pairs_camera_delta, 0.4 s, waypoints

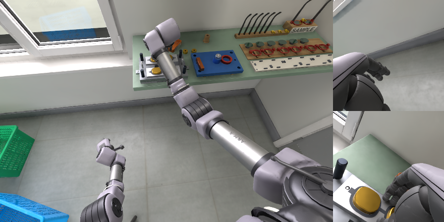R -24 -281 746, -2 49 87, -12 -87 49, 30, tips 15 26 124, 23 70 126, 5 70 125, -11 40 66, -27 38 60. L -347 235 907, 0 49 87, 62 68 -38, 96, tips 15 12 123, 26 -105 124, 5 -106 125, -16 -106 122, -40 -102 103. Base. Camera 1384, 0 -49 -87

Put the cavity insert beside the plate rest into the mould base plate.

R: position x=+20 y=-6 z=-31 rotation rx=-0.7 ry=+0.2 rz=-0.2 grip=+38 thumb thumb_x=+0 thumb_y=-21 thumb_z=+0 index index_x=+1 index_y=+18 index_z=-1 middle middle_x=+0 middle_y=+18 middle_z=+0 ring ring_x=+0 ring_y=+0 ring_z=+0 little little_x=+0 little_y=+0 little_z=+0 | L: position x=+0 y=+3 z=+0 rotation rx=-0.1 ry=+0.0 rz=+0.0 thumb thumb_x=+0 thumb_y=+0 thumb_z=+0 | base forward=+0 left=+0 turn_left=+0.0
